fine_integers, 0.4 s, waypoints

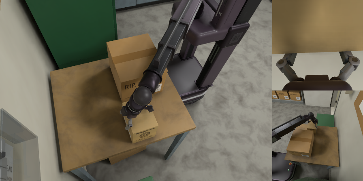R 658 549 122, 41 0 -91, 0 100 0, 70. Camera 737 892 935, -19 -50 -85, -95 32 2
65805,54938,12216,-5,27188,25,6982

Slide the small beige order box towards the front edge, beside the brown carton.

58874,54762,12204,-9,27205,20,6985
